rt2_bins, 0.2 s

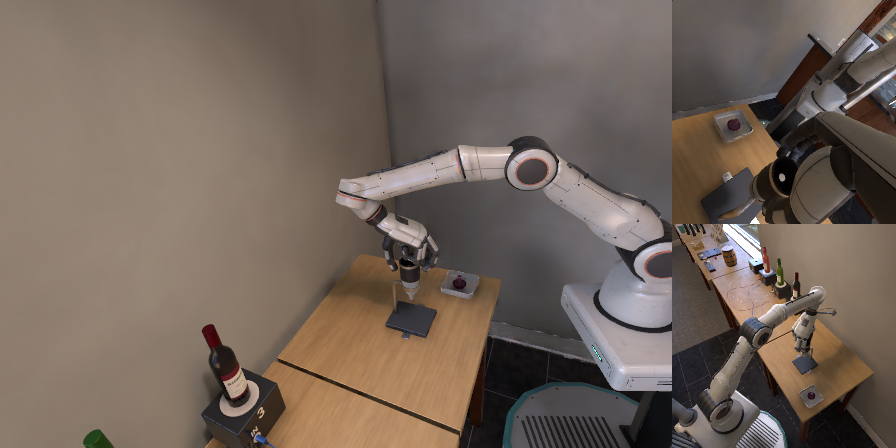R 608 -123 227, 1 1 -100, -100 -3 -1, 67, tips 22 22 177, 34 110 178, 9 111 178, -14 57 86, -31 57 77. Base. Camera 616 761 880, 18 -86 -48, -98 -12 -16

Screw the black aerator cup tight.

0 128 128 128 128 129 209 132 128 128 128 128 128 128 128 127 128 128 128 129 128 128 131 128 128 128
